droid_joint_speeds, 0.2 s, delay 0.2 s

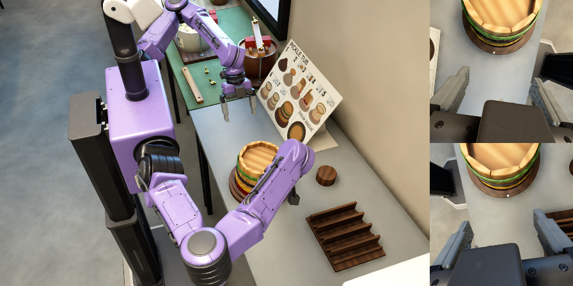R joints 153 77 32 125 -36 -88 -29, 395 -251 221, -2 36 -93, 100 5 0, 93. L joints 119 50 69 129 -49 -71 5, 378 66 222, 2 -36 -93, -100 -6 0, 92. Torso joints 805. Base. Camera 101 -835 1084, 13 67 -73, 97 -24 -5

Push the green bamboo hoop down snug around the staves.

done
